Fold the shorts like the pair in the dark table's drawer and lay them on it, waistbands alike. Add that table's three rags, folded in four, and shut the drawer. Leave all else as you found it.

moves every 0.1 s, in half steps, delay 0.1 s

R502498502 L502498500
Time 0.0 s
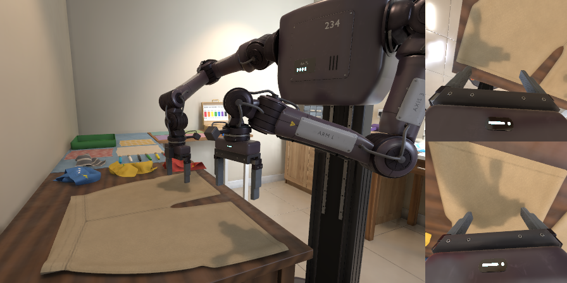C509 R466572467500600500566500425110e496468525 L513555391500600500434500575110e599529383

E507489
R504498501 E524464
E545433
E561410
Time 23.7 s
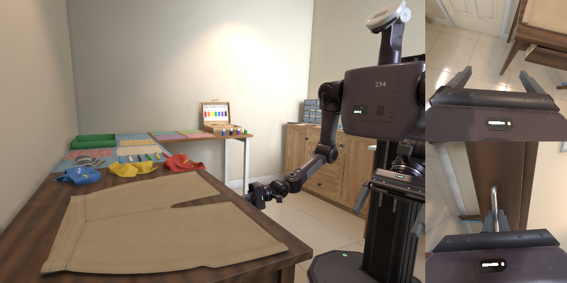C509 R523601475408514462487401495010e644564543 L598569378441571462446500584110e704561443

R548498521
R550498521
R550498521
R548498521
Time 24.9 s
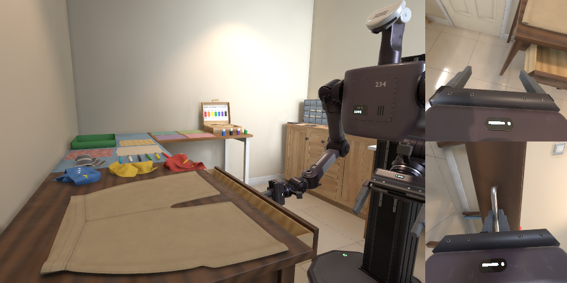C509 R546601485408514462487401495010e664558554 L598569378441571462446500584110e704561443

R550498521
R551498519
R551498519
R551498519
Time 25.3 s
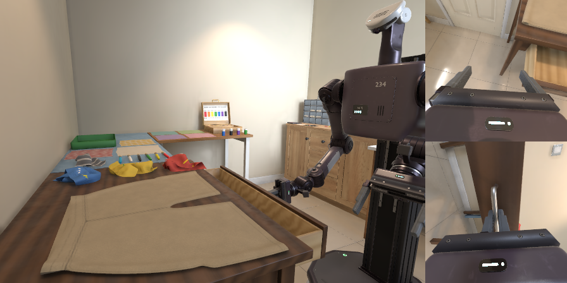C509 R554601489408514462487401495010e670555557 L598569378441571462446500584110e704561443

R551498519 L504498501
R551498519
R551498519
R551498519
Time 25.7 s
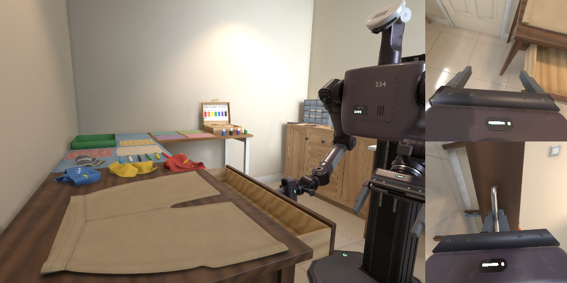C509 R562601492408514462487401495010e675551560 L598569378441571462446500584110e704561443

R551498519
R551498519
R551498519
R547498518
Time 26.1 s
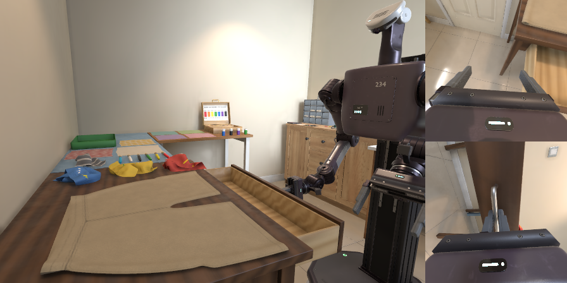C509 R569601496408514462487401495010e680547563 L598569378441571462446500584110e704561443

R542498515
R536498513
R530498510
hold
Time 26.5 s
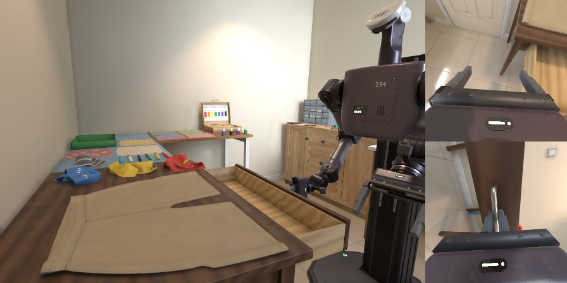C509 R574601498408514462487401495010e683544564 L598569378441571462446500584110e704561443

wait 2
R519498505
R523498508
R530498510
R538498514
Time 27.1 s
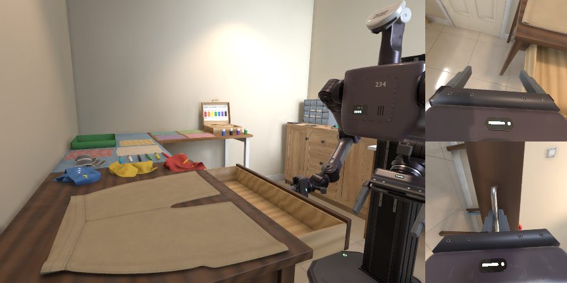C509 R575601498408514462487401495010e684543565 L598569378441571462446500584110e703561443

R542498515
R542498515
R543498515
R543498515
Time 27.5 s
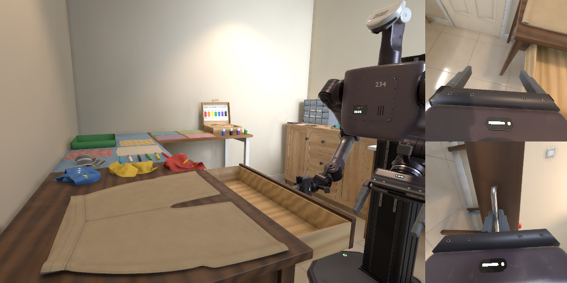C509 R581601501408514462487401495010e687539566 L598569378441571462446500584110e704561443

R545498516
R545498516
R543498515
R543498515
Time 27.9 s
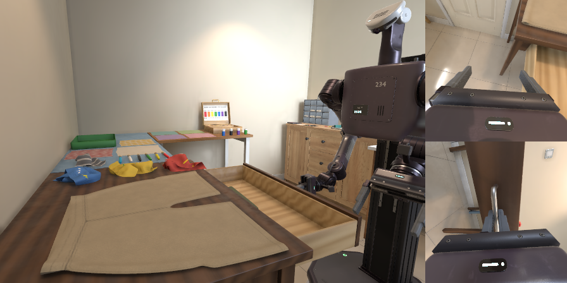C509 R587601503408514462487401495010e690536568 L598569378441571462446500584110e703561443

R544498514
R542498513
R538498512
R534498511
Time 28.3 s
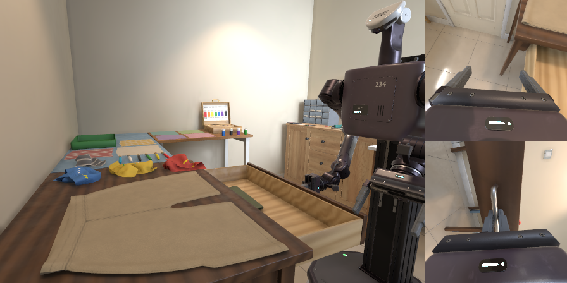C509 R593601506408514462488401495010e692532569 L598569379441571462446500584110e703561443

R527498507
R521498506
hold
hold
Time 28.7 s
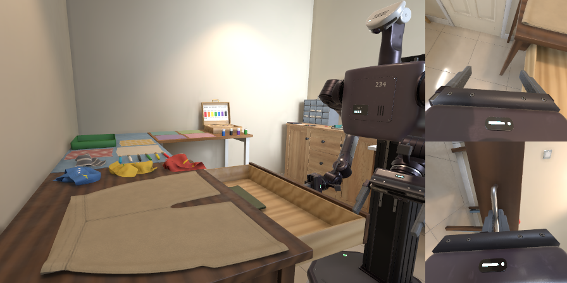C509 R594601506408514462488401495010e693531569 L598569378441571462446500584110e703561443

hold
B499500500
B497500500
B495500500
B493500500
B491500500
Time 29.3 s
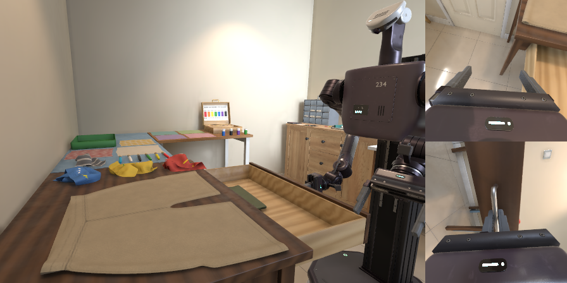C509 R595601507408514462488401495010e694531570 L599569379441571462446500584110e705561443

B490500499
B488500499
B487500500
B486500500
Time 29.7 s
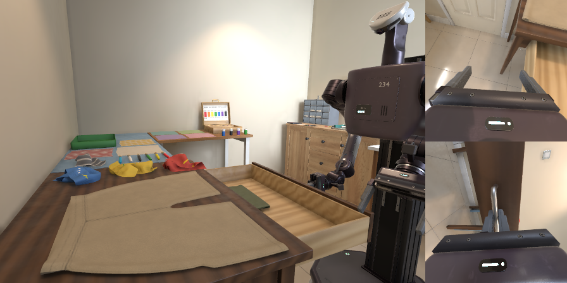C509 R600601509408514462488401495010e699531572 L603569381441571462446500584110e710561445

B485500500
B485500500
B485500500
B484500499
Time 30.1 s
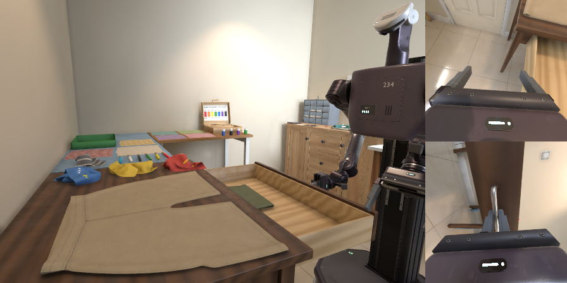C509 R605601511408513462488401495010e705532574 L609569383441571462446500584110e716561448

R506498502500500500500 B502500500
hold
R500500500
hold
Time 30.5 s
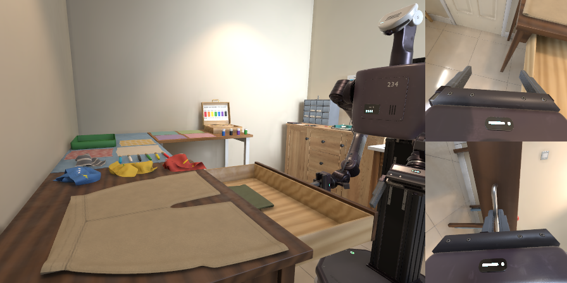C509 R607601511408513462488401495010e705531574 L610569384441571462446500584110e716561448

hold
hold
hold
hold
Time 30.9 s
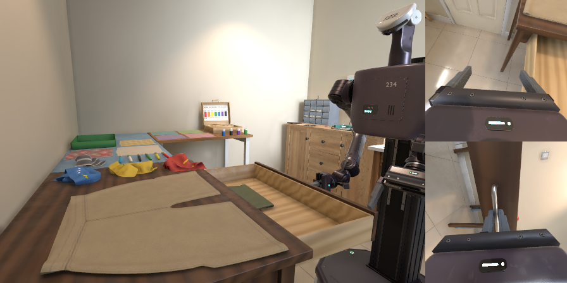C509 R607601511408513462488401495010e705532574 L611568384441571462446500584110e715561448

hold
hold
R498500499
hold
hold
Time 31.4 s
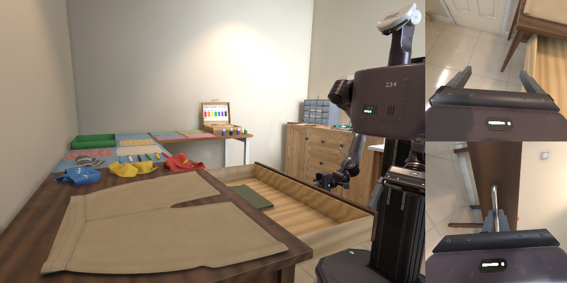C509 R607601511408513462488401495010e705531574 L610569384441571462446500584110e715561447

hold
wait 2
R491500496
R482500491
R467500485
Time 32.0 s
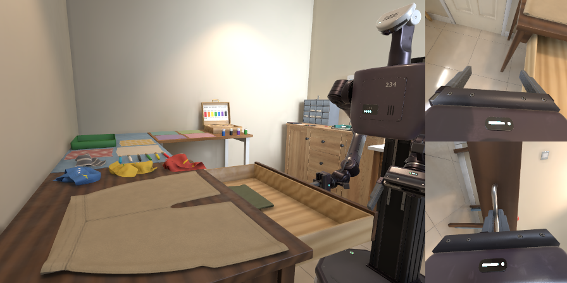C509 R607601511408513462488401495010e705532574 L610568384441571462446500584110e715561447

R452500479
R443500475
R439500474
R441500474
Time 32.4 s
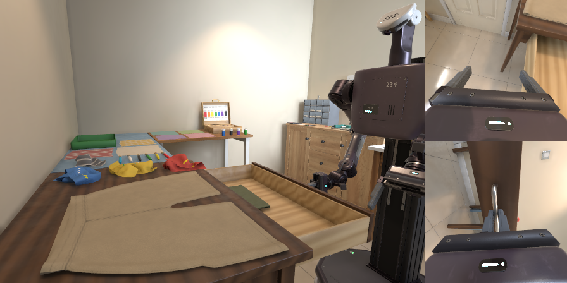C509 R599601508408513462488401495010e701537572 L611568384441571462446500584110e716561447

R441500474
R441500474
R441500474
R443500475
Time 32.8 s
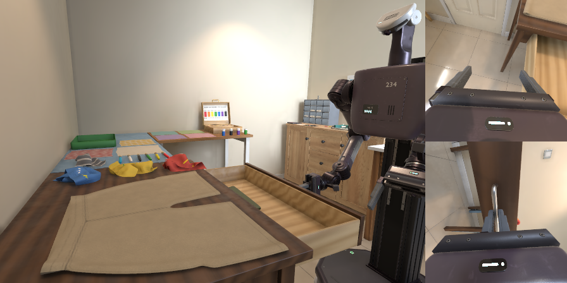C509 R589601504408513462488401495010e697543569 L611568384441571462446500584110e715561447

R443500475
R443502475
R441502474
R443502475
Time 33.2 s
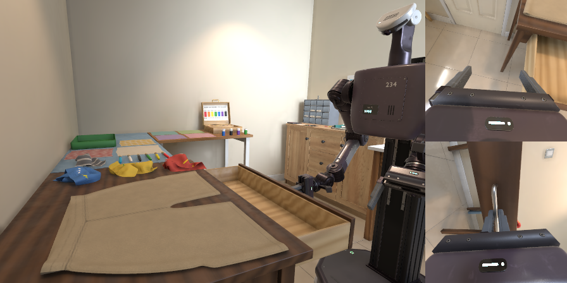C509 R578601499408513462488401495010e691549565 L611568384441571462446500584110e715561447

R442502477
R442502477
R442502477
R443502475
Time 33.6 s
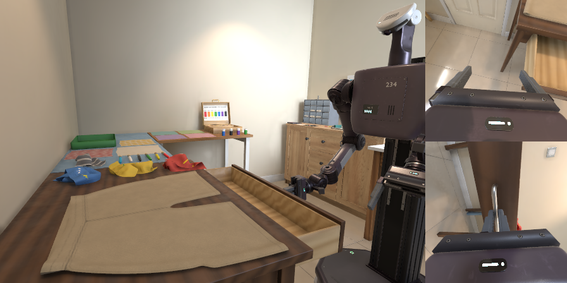C509 R569601495408513462488401495010e684554561 L611568384441571462446500584110e715561447

R443502475
R442502477
R442502477
R442502477
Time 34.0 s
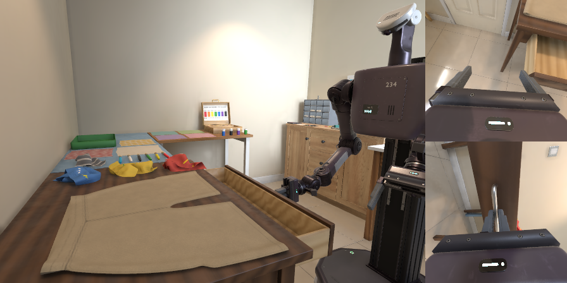C509 R559601491408513462488401495010e677558556 L611568384441571462446500584110e715561447

R442502477
R442502477
R442502477
R444502477
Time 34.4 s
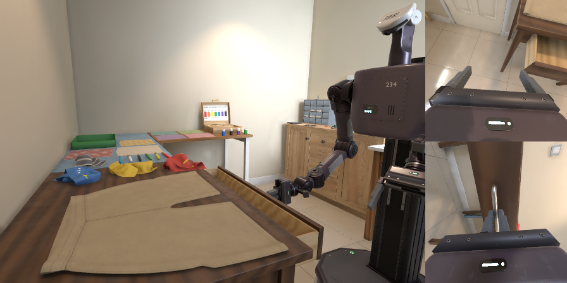C509 R549601487408513462488401495010e669562551 L611569384441571462446500584110e715561447

R444502477
R442502477
R442502477
R444502477
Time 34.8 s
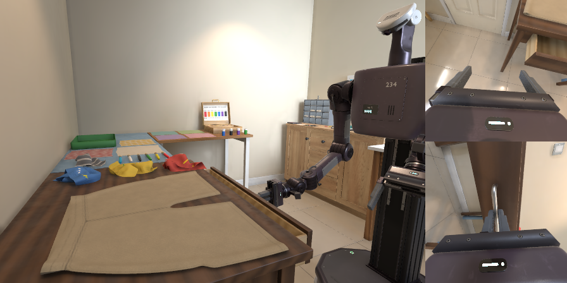C509 R539601482408513462488401495010e661564546 L611569384441571462446500584110e715561447

R444502477
R444502477
R444502477
R444502477
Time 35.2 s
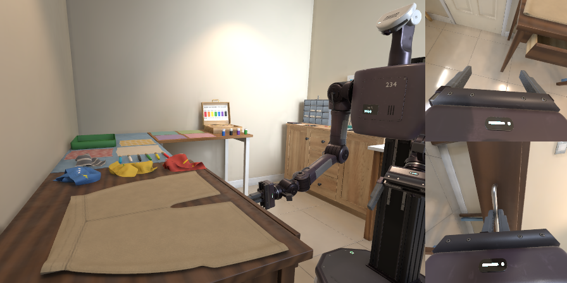C509 R529601478408513462488401495010e652564541 L610569384441571462446500584110e715561447

R444502477
R444502477
R444502477
R448502478
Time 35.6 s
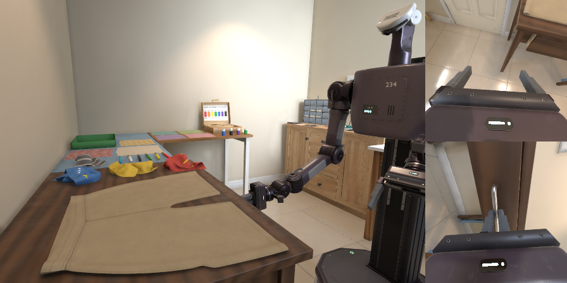C509 R519601474408513462488401495010e642563535 L610569384441571462446500584110e715561447

R451504481
R459502483
R466502487
R477502492
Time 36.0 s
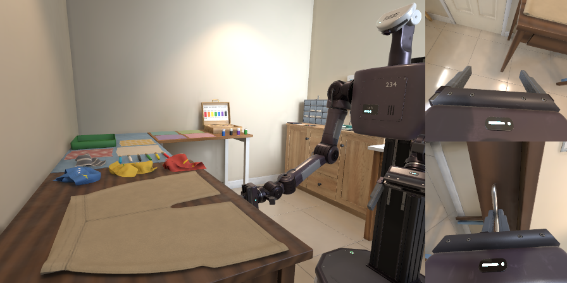C509 R511601470408513462488401495010e635562531 L610569384441571462446500584110e715561447

hold
hold
R500500500500500500500
hold
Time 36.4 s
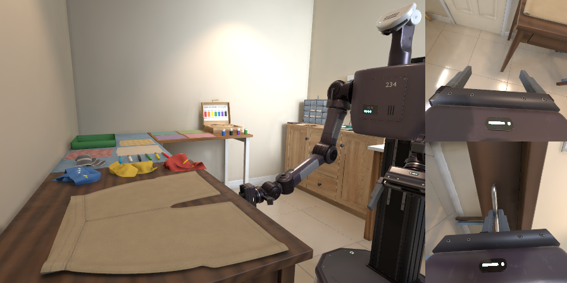C509 R510601470408513462488401495010e635562531 L610569383441571462446500584110e715561447

R500500500
hold
R502498501
hold
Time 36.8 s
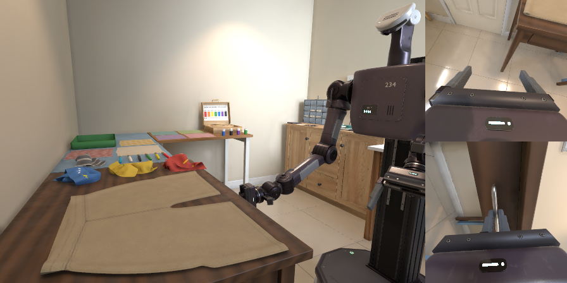C509 R510601470408513462488401495010e635562531 L610569383441571462446500584110e716561448

hold
hold
hold
R502498501500500500511
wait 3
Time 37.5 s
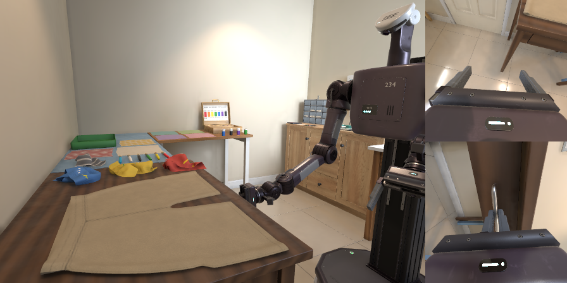C509 R511601470408513462488401495021e635562531 L610569384441571462446500584110e716561448

hold
hold
R501498502500500500521
hold
hold
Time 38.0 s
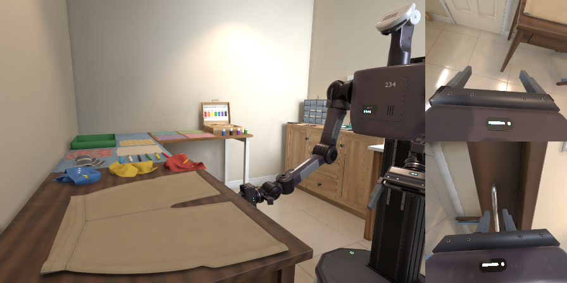C509 R511601470408513462488401495041e635562532 L610569384441571462446500584110e716561448

hold
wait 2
R513500507
R529500514
R548496521
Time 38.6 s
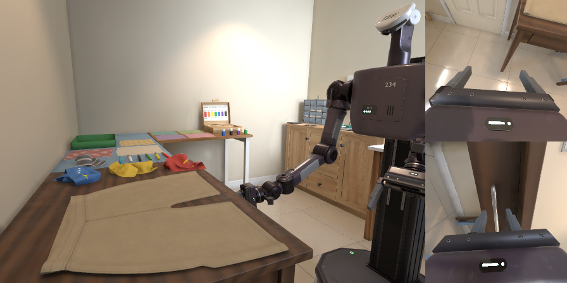C509 R512601471408513462488401495042e639563533 L610569383441571462446500584110e716561448

R556490525502500499500
R544488520509498496500
R529488510516494496503
R517486505522492495500
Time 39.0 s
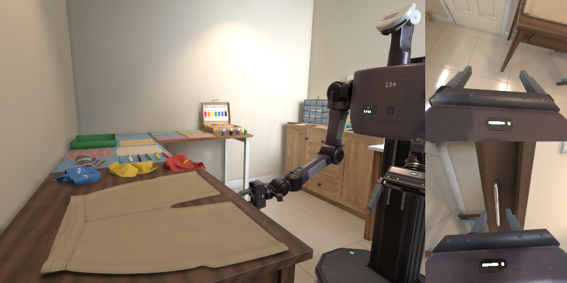C509 R523599476409517462486402490042e648564540 L610569384441571462446500584110e716561448

R516482502525492492500
R514476502525492492500
R514476502527490493500
R512474501527490493500
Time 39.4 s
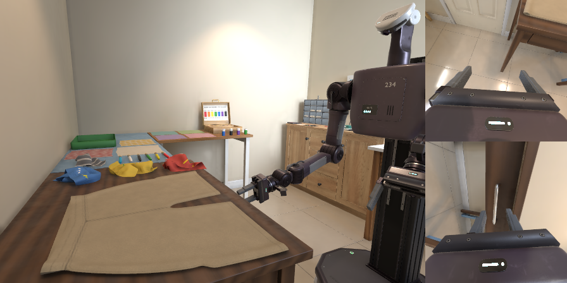C509 R526595476413529461482406470045e649564546 L610569384441571462446500584110e716561448

R513474499525492492500
R511472499525492492500e483498516
R511472497527492493503e479496515
R509472498527492493500
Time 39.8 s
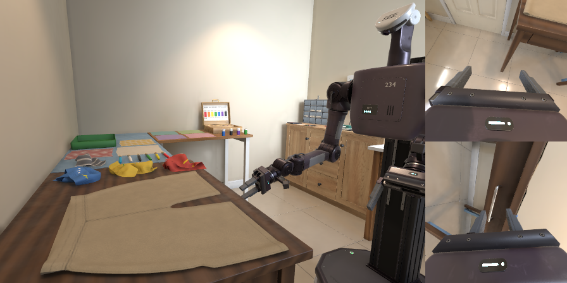C509 R528589476418542462479416450045e646563549 L610569384441571462446500584110e716561448

R507474496525492492500
R507478498525492492500
R507478496525490492500
R505482495525490492500
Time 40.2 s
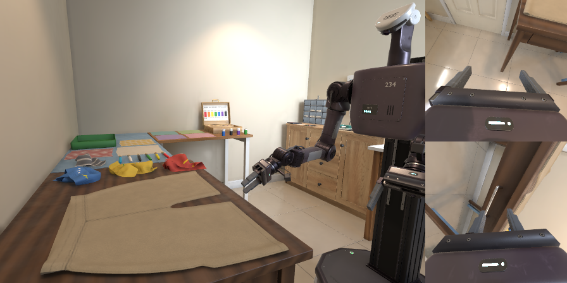C509 R530585475423555467478429433048e641563550 L610569384441571462446500584110e716561448

R504482493523488490500
R502484492522488487500
R501484490521486489500
R497486487521486489500
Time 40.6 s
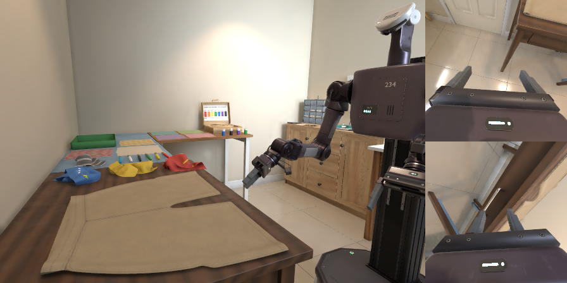C509 R530581473431566471480444420048e634561548 L610569384441571462446500584110e716561448

R495486486522486487500
R492486483522486487500
R490486481522488487500
R489488480522488487500
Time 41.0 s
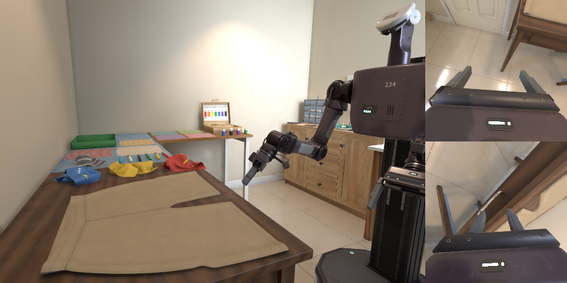C509 R529578470441577476485460410048e625559540 L610569384441571462446500584110e716561448

R487488480520486489500
R485488479520486489500
R483488477522486487503
R479488476522486487500
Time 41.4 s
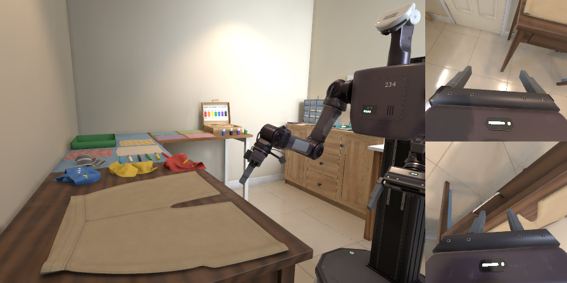C509 R525576465450585484491477403048e616554530 L610569384441571462446500584110e716561448

R480488474521486489500
R481490477521488491500
R481490478519490490503
R484492483515492491500
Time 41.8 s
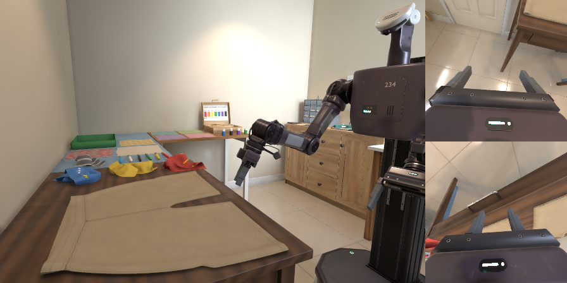C509 R519574459460592496501496400051e606544521 L610569383441571462446500584110e716561448

R489494487510494494500
R495496495505496497500
hold
hold
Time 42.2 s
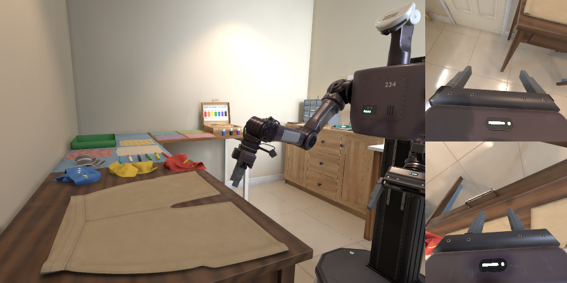C509 R518573457463593499504501400051e603541517 L610569383441571462446500584110e716561448

R502498501
R502488501e498488499 L502488501e497492497
R502472501e498472499 L502472501e497476497
R501458502e498460499 L501460502e497464495
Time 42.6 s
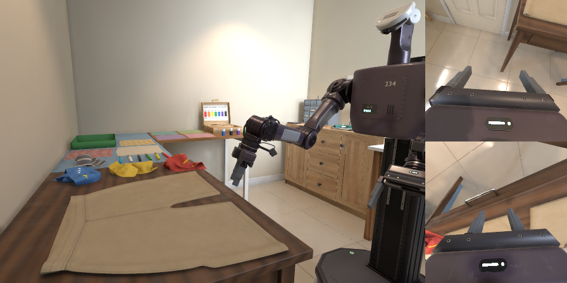C509 R518570456463593499504500400051e603538517 L610566383441571462446500584110e716558448

R501456502e499456498 L501456502e498460493
R501462502e498456499 L502460501e497460497
R502474501e498468499 L502474501e496472499
hold
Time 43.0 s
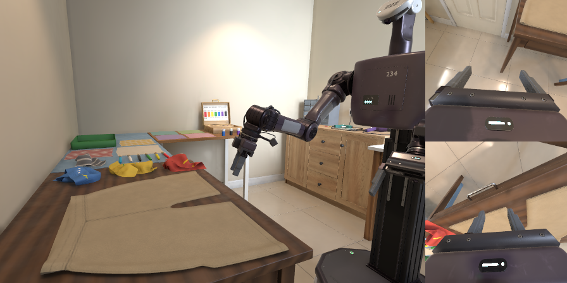C509 R518562457463593499504501400051e603530517 L610558383441571462446500584110e716550448

hold
hold
hold
hold
L499496502
